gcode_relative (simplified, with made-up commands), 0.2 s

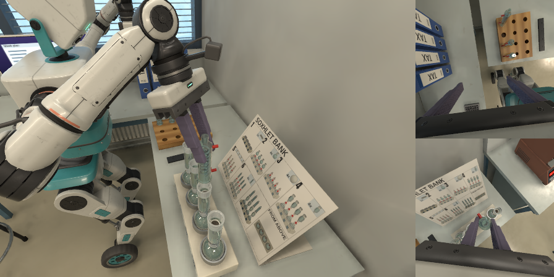R 420 -504 374, 25 -25 -93, -71 -70 0, 32. L 300 300 352, 0 0 -100, 0 -100 0, 128. Base. Camera 322 -805 672, 25 73 -63, 95 -31 2

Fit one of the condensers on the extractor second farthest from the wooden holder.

T1 G91 G1 X-0.3 Y0.7 Z-10.7 A0.0 B0.0 C0.0 S21.9
